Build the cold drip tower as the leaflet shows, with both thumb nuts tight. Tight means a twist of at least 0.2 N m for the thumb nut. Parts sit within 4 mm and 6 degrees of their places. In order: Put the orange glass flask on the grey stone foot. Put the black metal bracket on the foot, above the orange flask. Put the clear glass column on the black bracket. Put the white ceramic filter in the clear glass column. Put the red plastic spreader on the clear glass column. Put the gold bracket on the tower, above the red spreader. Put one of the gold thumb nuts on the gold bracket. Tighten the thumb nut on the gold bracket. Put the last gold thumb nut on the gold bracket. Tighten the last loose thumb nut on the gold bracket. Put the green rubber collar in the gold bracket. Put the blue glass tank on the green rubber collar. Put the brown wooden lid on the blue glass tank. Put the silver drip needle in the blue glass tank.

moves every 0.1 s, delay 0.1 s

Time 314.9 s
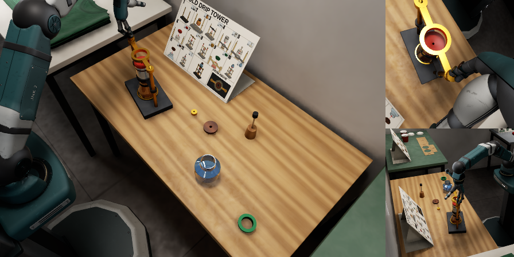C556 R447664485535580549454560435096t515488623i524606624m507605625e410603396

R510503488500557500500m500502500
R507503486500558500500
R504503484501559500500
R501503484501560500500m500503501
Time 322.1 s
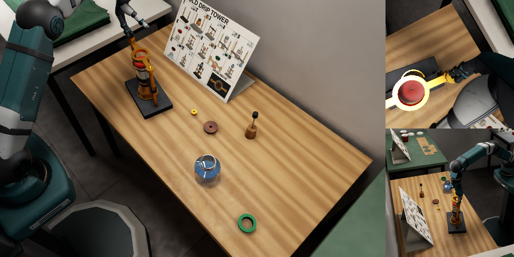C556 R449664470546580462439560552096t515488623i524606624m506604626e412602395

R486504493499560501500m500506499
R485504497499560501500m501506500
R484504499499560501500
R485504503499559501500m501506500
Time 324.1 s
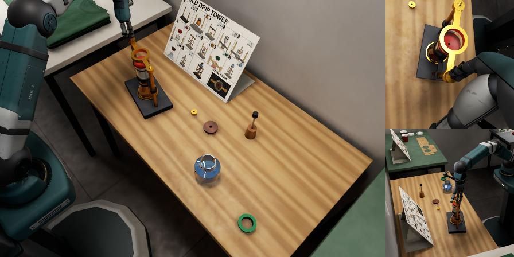C556 R441664486503581559495559419096t515488623i524606624m507607625e409600395

R501500503
R501496503502499500500m500503500
R498495502502489500500
R494495500501476500500m500499500
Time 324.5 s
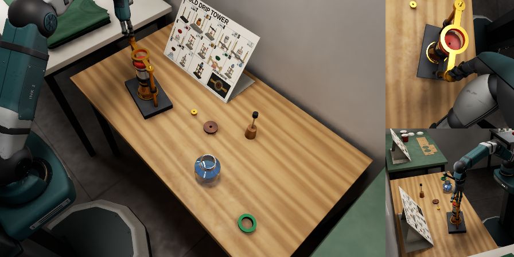C556 R441663487502580559497560420096t515488623i524606624m507610626e409601395

R489497498501461500500m499497500
R487499495501448500500
R487500492500443500500
R488500489500442500500
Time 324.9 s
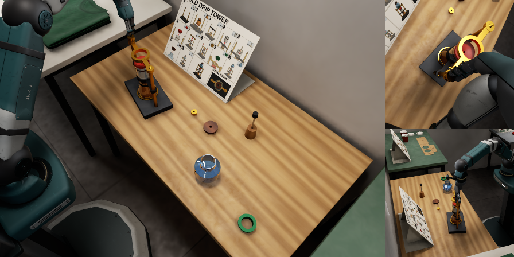C556 R435662485465580549546560435096t515488623i524606624m506607626e408597392

R491500486500441500500
R494499484500441500500
R498500484500441500500
R501501484500441500500
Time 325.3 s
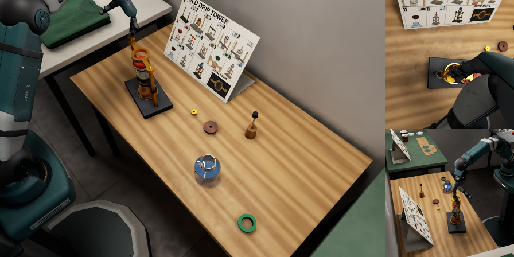C556 R431662477440580504580560495096t515488623i524606624m506607626e409595389

R505500484500442500500
R508499485500442500500
R511500488500441500500
R513501491500441500500
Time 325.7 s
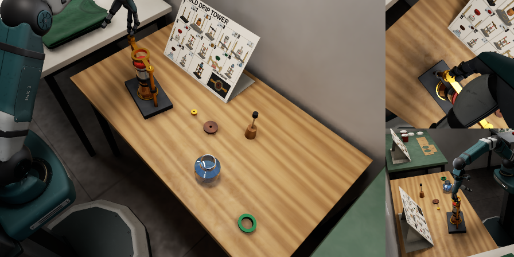C556 R434662469459580456555560559096t515488623i524606624m506607626e410595389

R515500494500441500500
R517499497500441500500
R517500500499441500500
R516500504499442500500
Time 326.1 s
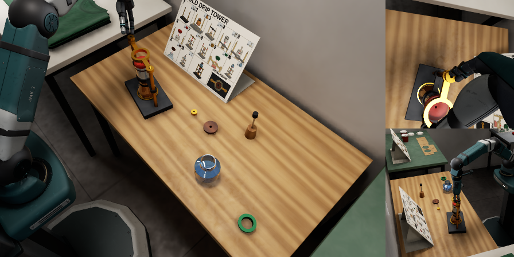C556 R443662466509580441489560579096t515488623i524606624m506607626e412598391

R514500508500441500500
R512500511500441500500
R509501513500441500500
R506500515500441500500
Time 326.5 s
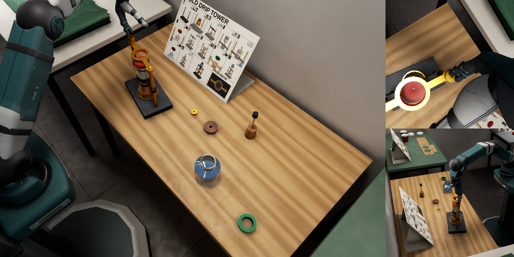C556 R450662471552580469431560541096t515488623i524606624m506607626e413602395

R503499515500442500500
R500500516500442500500
R496500516500441500500
R492501514500443500500
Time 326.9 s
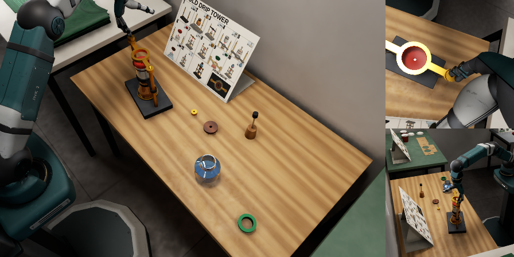C556 R451662480556580521425560472096t515488623i524606624m506607626e412604397

R492502510500455500500
R494505506500468500500
R497507503500483500500
R499507500500499500500
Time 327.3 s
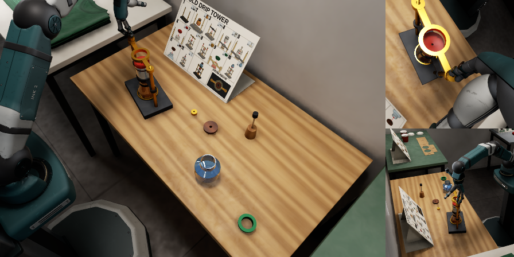C556 R447664485534580549454560434096t515488623i524606624m506607626e410603396

R505505495500524500500
R510505491500547500500
R510504489500557500500
R507504486501560500500m500503500
